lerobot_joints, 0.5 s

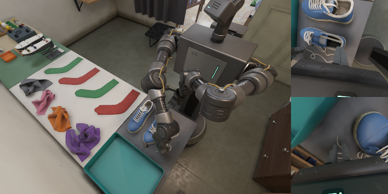R joints 93 -17 -123 53 -64 23 10, 574 50 44, 0 0 -100, -43 -90 0, 14. L joints 106 -10 -103 131 -70 -19 143, 347 -51 140, 27 -24 -93, -96 -8 -26, 0. Torso joints 718. Base. Camera 767 147 920, -41 -39 -83, -65 76 -4
{"right_j1.pos": 93.5, "right_j2.pos": -17.3, "right_j3.pos": -123.2, "right_j4.pos": 52.9, "right_j5.pos": -63.7, "right_j6.pos": 22.5, "right_j7.pos": 9.9, "right_grip.pos": 13, "left_j1.pos": 106.4, "left_j2.pos": -10.1, "left_j3.pos": -103.5, "left_j4.pos": 130.5, "left_j5.pos": -70.2, "left_j6.pos": -19.0, "left_j7.pos": 142.5, "left_grip.pos": 0, "t1.pos": 718.2, "forward.pos": 0.0, "left.pos": 0.0, "turn_left.pos": 0.0}

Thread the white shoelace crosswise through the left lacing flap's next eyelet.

{"right_j1.pos": 90.5, "right_j2.pos": -19.6, "right_j3.pos": -124.3, "right_j4.pos": 46.2, "right_j5.pos": -64.2, "right_j6.pos": 23.4, "right_j7.pos": 13.2, "right_grip.pos": 13, "left_j1.pos": 106.4, "left_j2.pos": -10.1, "left_j3.pos": -103.5, "left_j4.pos": 130.5, "left_j5.pos": -70.2, "left_j6.pos": -19.0, "left_j7.pos": 142.5, "left_grip.pos": 0, "t1.pos": 718.2, "forward.pos": 0.0, "left.pos": 0.0, "turn_left.pos": 0.0}
